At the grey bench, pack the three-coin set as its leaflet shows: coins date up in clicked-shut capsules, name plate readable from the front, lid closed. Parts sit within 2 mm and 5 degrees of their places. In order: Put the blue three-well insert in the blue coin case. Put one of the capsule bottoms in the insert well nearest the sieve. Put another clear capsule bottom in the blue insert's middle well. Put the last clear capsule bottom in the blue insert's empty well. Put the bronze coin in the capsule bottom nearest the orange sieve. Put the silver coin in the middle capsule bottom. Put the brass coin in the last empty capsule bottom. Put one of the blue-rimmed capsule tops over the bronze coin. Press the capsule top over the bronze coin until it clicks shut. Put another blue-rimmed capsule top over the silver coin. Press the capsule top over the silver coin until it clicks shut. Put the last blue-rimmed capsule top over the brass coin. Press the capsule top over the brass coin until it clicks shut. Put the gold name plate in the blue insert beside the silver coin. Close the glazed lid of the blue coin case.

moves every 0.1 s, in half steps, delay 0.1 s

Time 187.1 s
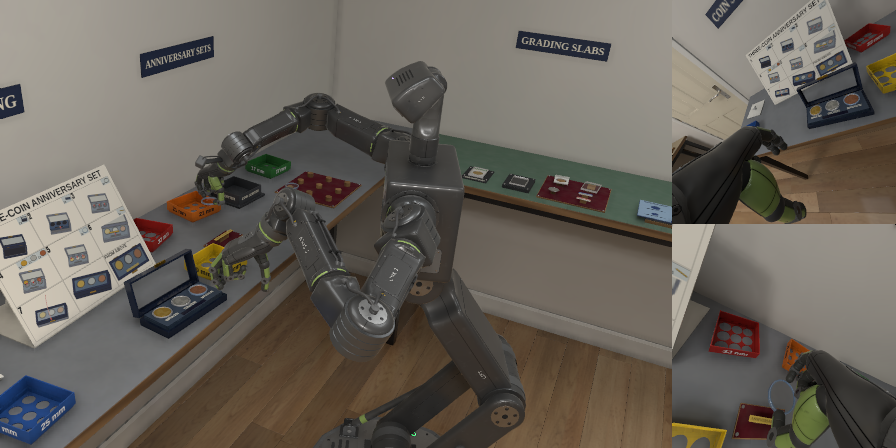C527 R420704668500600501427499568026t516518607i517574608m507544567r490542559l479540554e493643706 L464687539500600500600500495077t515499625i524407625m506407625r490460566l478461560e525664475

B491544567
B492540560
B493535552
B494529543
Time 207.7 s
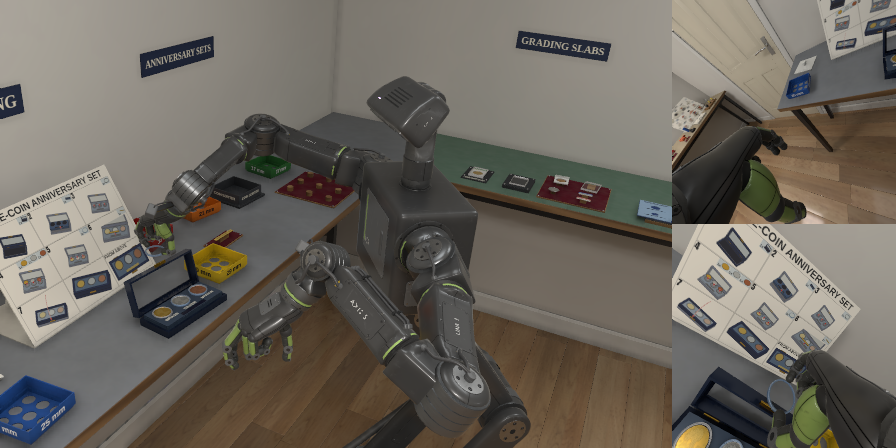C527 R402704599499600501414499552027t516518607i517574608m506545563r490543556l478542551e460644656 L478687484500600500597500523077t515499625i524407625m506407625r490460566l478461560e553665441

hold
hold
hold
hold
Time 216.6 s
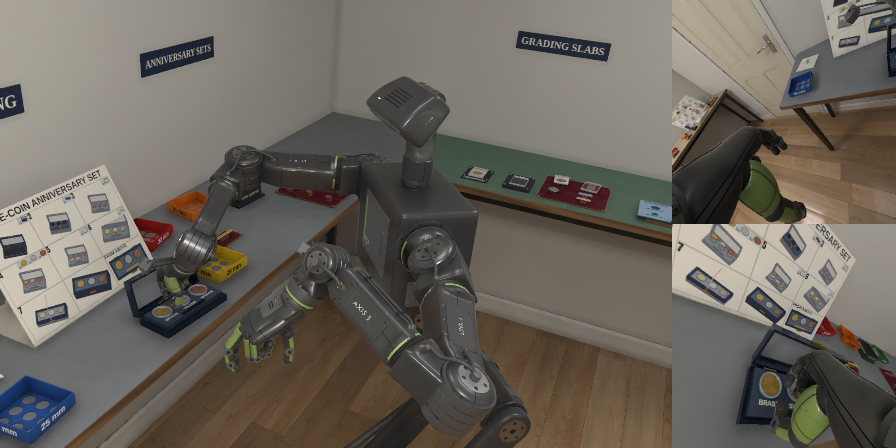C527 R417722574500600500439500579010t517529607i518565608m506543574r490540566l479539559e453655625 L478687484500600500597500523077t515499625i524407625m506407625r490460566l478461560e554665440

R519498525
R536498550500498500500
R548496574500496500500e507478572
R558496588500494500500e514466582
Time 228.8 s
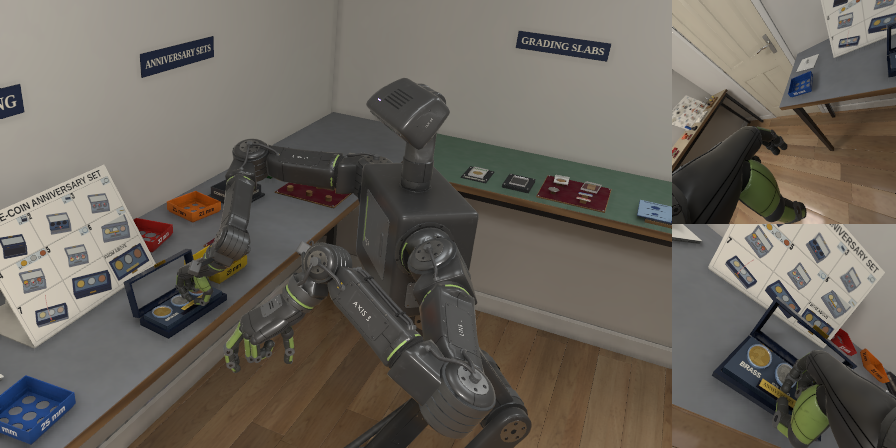C527 R428729585500600500414500551001t518534607i519555608m507544564r490542557l479541552e455657645 L478687484500600500597500523077t515499625i524407625m506407626r490460566l478461560e554665440

R498516508
R498516508
R500510504
R501506503
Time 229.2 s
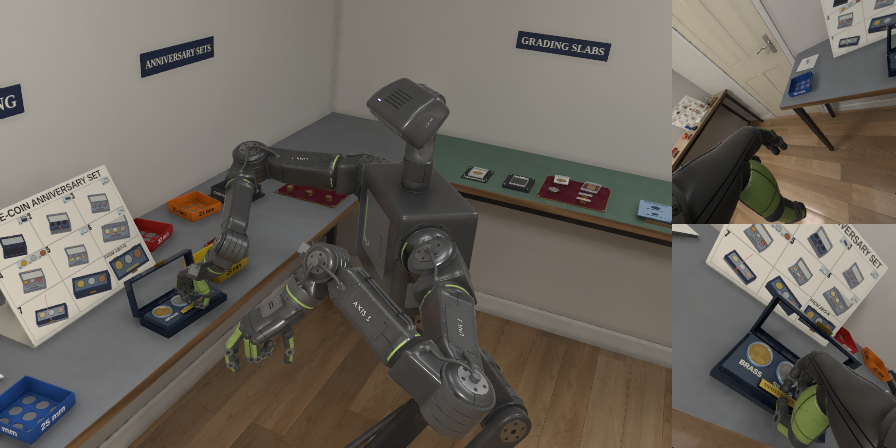C527 R427732586500600500414500552001t518534607i519555608m507544564r490542557l479541552e455659645 L478687484500600500597500523077t515499625i524407625m506407626r490460566l478461560e554665440

R501504503
R501506503
R502508501
hold
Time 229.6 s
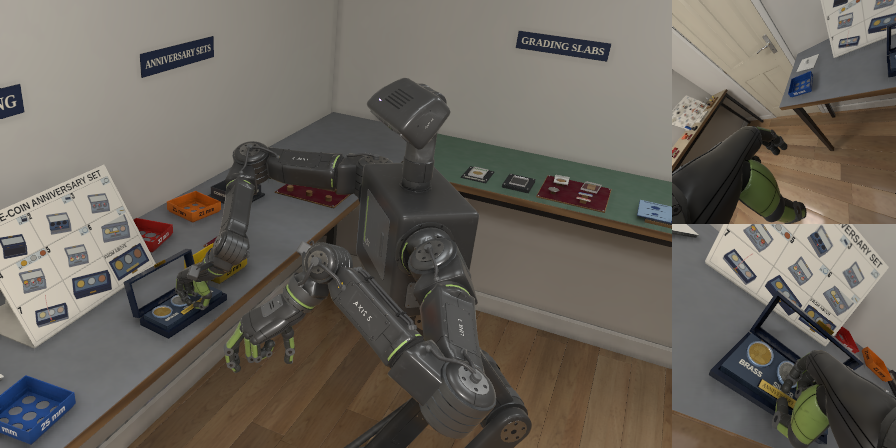C527 R427732586499600500415500552001t518533607i519555607m507544564r490542557l479541552e455659645 L478687484500600500597500523077t515499625i524407625m506407625r490460566l478461560e554665440

Rt500505497i500497500
hold
hold
hold
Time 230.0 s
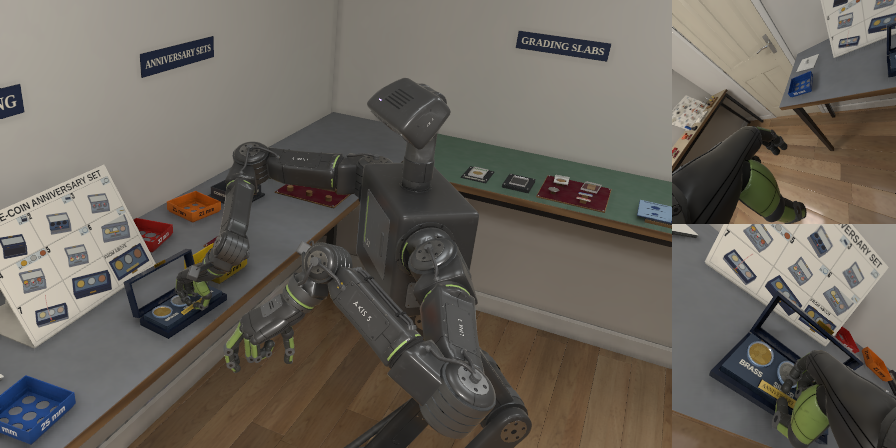C527 R427732585499600500415499552001t518533607i519555607m507544564r490542557l479541552e455660645 L478687484500600500597500523077t515499625i524407625m506407625r490460566l478461560e554665440

Rt500503498i500499500
Rt501500500i500499500
Rt500498500i500502500
Rt500496500i500503500
hold
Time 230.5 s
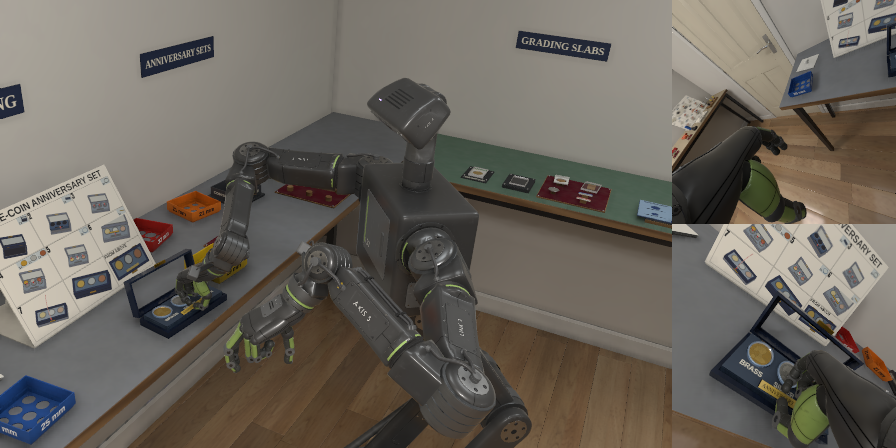C527 R427733585499600500415499552002t518533607i519555606m507544564r490542557l479541552e455660645 L478687484500600500597500523077t515499625i524407625m506407626r490460566l478461560e554665440

Ri499503501
R503500504i499503502
R503492504i499504502
R506480501t500501500
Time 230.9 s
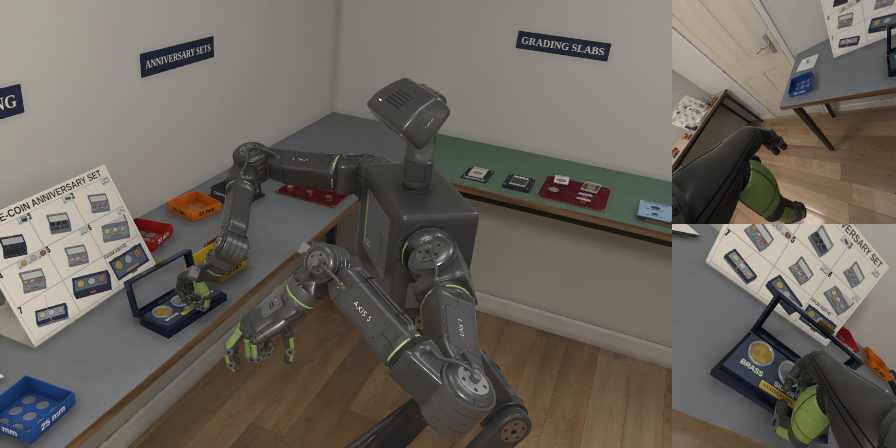C527 R427733585500600500414500552005t518530607i519556605m507544564r490542557l479541552e455660645 L478687484500600500597500523077t515499625i524407625m506407625r490460566l478461560e554665440

R514468494i499503501
R524456487t500502500m500499505r500500503l500499502
R531446482t500502500m500499507r500500504l501497503
R529448481m500499507r500499503l500499505
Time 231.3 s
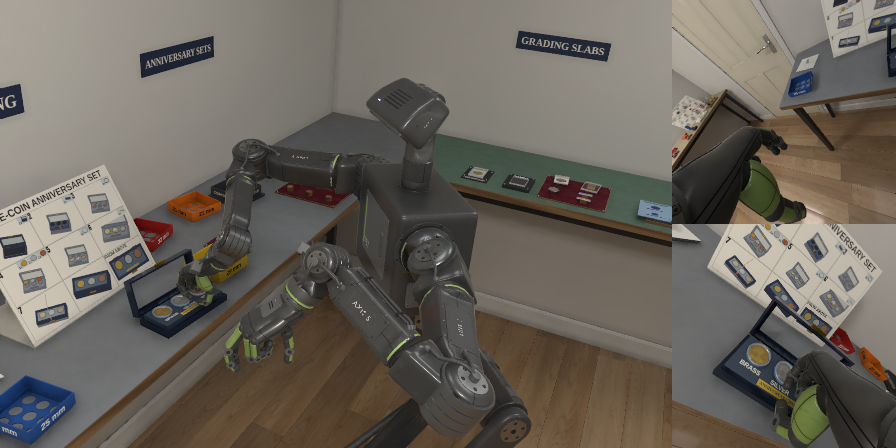C527 R430727584500600500415500552006t517531607i518560607m507544565r490542558l479541552e455657645 L478687484500600500597500523077t515499625i524407625m506407626r490460566l478461560e554665440

R522462486t500501499i500501500m500500505r500500502
R515474492r500500502l500500503
R510484498r500500502
R506490501m499500501r500500502l500500502
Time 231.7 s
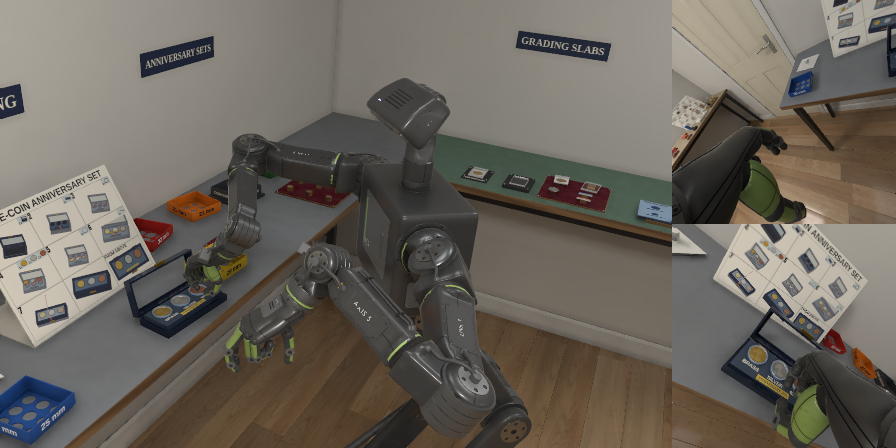C527 R435718581500600500415500552005t518533607i518561607m507543573r490542562l478539557e454653642 L478687484500600500597500523077t515499625i524407625m506407626r490460566l478461560e554665440

Rr500500502
hold
R502498501r500499501l501500501
Rr500499501
Rt500499501i499501502m500500501
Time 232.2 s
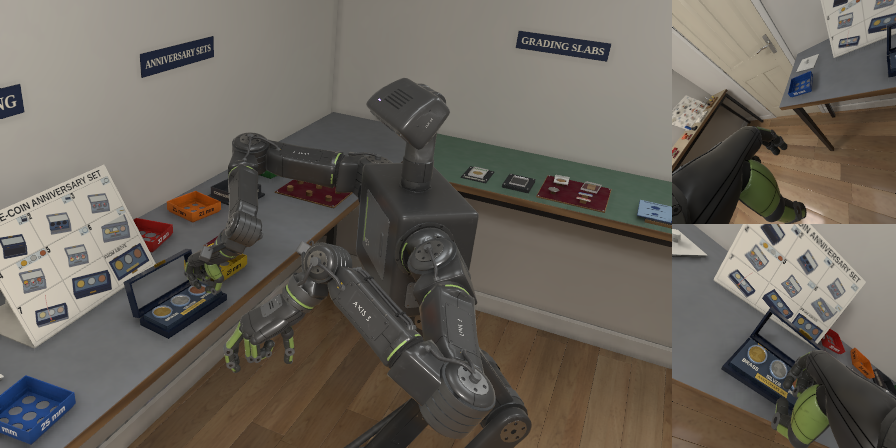C527 R435717580500600500414500552005t517533606i518561607m506543574r490541565l479539560e454652642 L478687484500600500597500523077t515499625i524407625m506407626r490460566l478461560e554665440

Rt500493508i499510511m500501512
Rt500477518i500525518m499512533
Rt500464516i503537514m498540547
Rt499467509i504531506m500559538r500499501
Rt498477501i506517500m501548519
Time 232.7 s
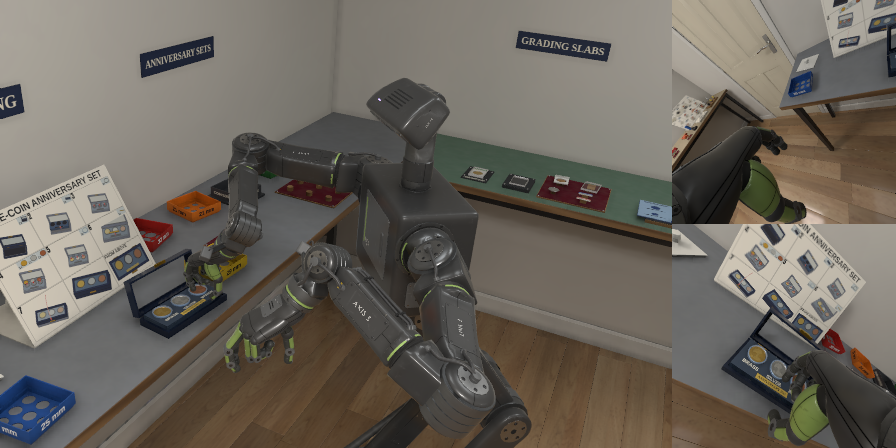C527 R435717580500600500414500552043t518512623i518586625m505554606r490541565l479539560e454652642 L478687484500600500597500523077t515499625i524407625m506407625r490460566l478461560e554665440

Rt498488498i504508498m502529503
Ri503503499m501511500
hold
hold
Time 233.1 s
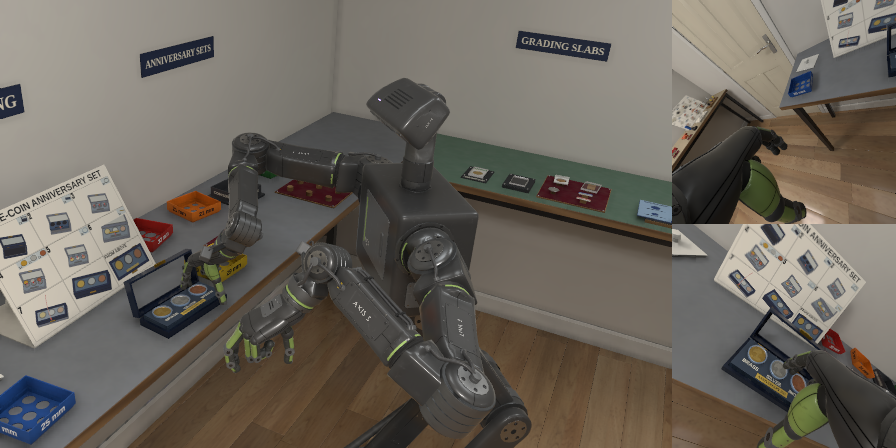C527 R435717580500600500414500552096t516488623i523605624m506604625r490540566l479539560e454652642 L478687484500600500597500523077t515499625i524407625m506407625r490460566l478461560e554665440

R485480513t500514501i500485501m500489500
R466458524t500517502i500484502
R450438536499500497500t500516501i500486500m500489499
R438430541497500496500t500513500i500489500m500489500
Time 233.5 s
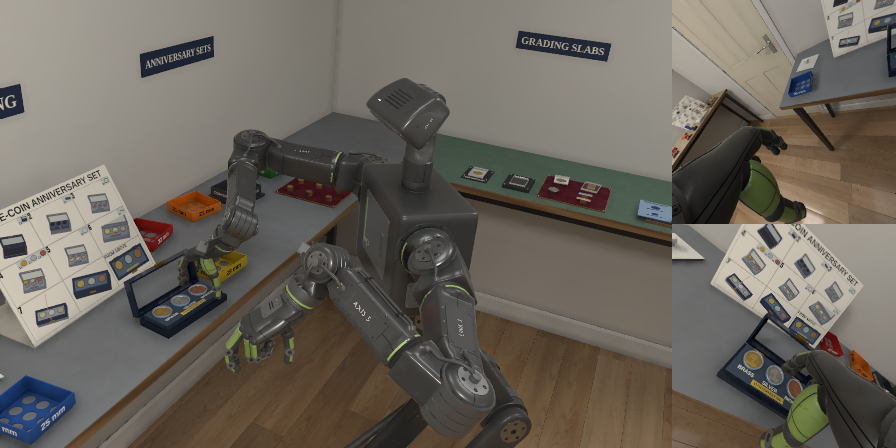C527 R432713582500600500414500552082t515499624i524594626m506598626r490540566l479539560e455650645 L478687484500600500597500523077t515499625i524407625m506407625r490460566l478461560e554665440

R428432548497500496500t500511500i500490500m500488500
R425446550497500496500t500507500i500495500m500488500
R418474554t500504500i500496500m500495500
R422508551498500499500i500497500m500495500
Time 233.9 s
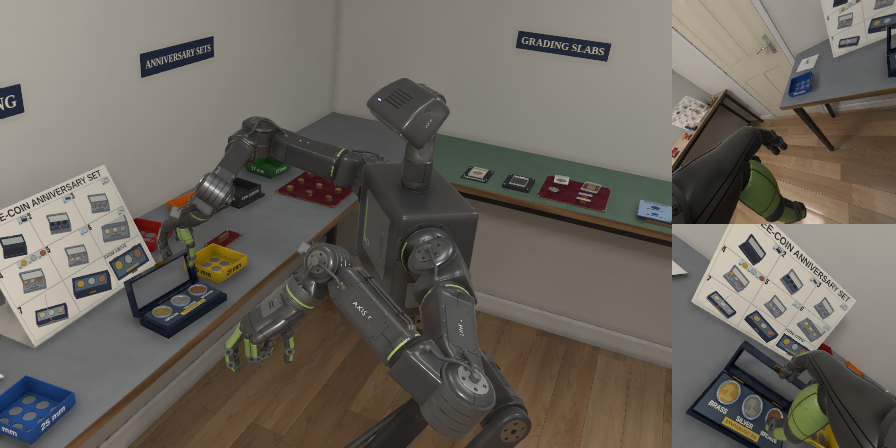C527 R417700591503600498415503552055t515513624i524582626m506584625r490540566l479539560e459644653 L478687484500600500597500523077t515499625i524407625m506407625r490460566l478461560e554665440

R447546537498500499500t500503500m500499500r500500499l500500499
R475570519498500499500t500501500m500497500r500501500
R495564506t500505500i500497500m500498500r500500499
R502540501t500499500i500500499m500499500r500500501
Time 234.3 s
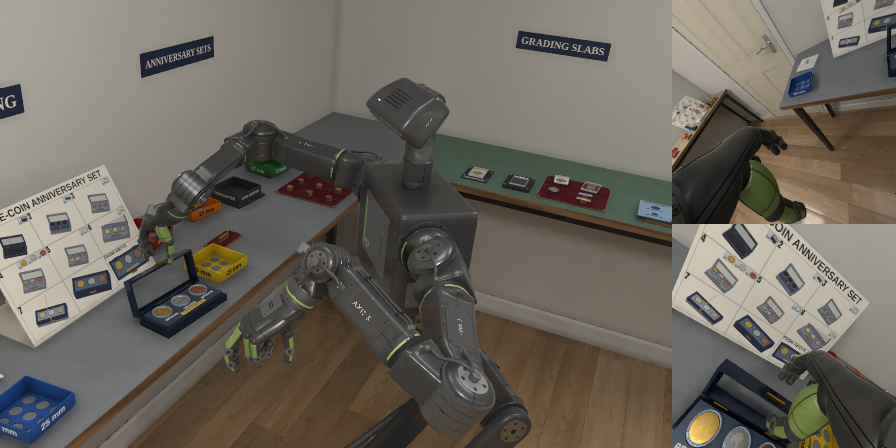C527 R404708599505600497415506552050t515515624i524579626m506581625r490540566l479539559e459649656 L478687484500600500597500523077t515499625i524407625m506407626r490460566l478461560e554665440

R504518500i500501500l500500501e496504494
Re499496497
R502498501i500501500
hold
